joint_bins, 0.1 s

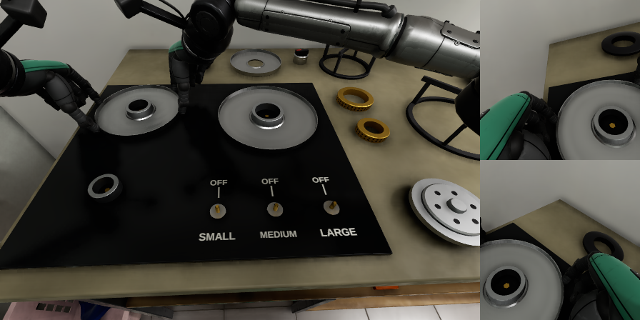R joints 116 16 -90 83 75 -56 61, 626 121 24, -11 31 -94, 95 30 -1, 43, tips 8 8 124, 12 88 124, 6 44 73, -10 40 64, -22 39 58. L joints 75 75 -44 121 64 -71 69, 578 263 24, 10 -32 -94, -95 -32 1, 44, tips 8 -8 124, 12 -89 125, 6 -44 72, -10 -40 65, -21 -39 59. Torso joints 91. Base. Camera 240 -2 285, 64 -2 -77, -2 -100 1

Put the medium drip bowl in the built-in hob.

128 128 128 128 128 128 128 73 128 128 128 128 128 128 128 128 128 128 128 128 128 128 128 128 129 128 128 128 128 128 76 128 128 128 128 128 128 128 128 128 128 128 128 128 128 128 128 128 128 128
